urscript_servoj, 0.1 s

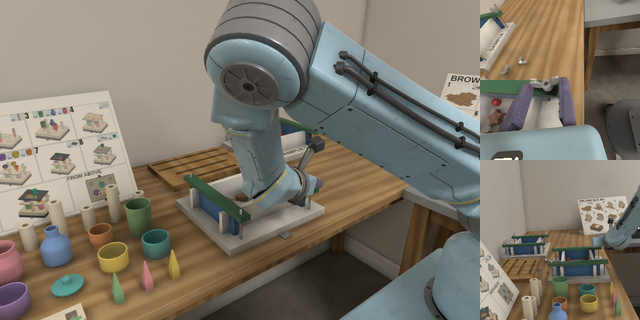R joints -65 55 -49 133 -64 43 -37, 424 -13 902, 19 -92 -35, -98 -21 0, 41. Torso joints 498. Camera -42 525 1251, 75 -53 -39, -58 -82 -1
servoj([-1.1309, 0.9603, -0.8493, 2.3260, -1.1172, 0.7538, -0.6463])
rq_move(111)
set_torso([0.498])

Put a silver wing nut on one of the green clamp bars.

servoj([-1.1261, 0.9695, -0.8426, 2.3238, -1.1144, 0.7482, -0.6391])
rq_move(145)
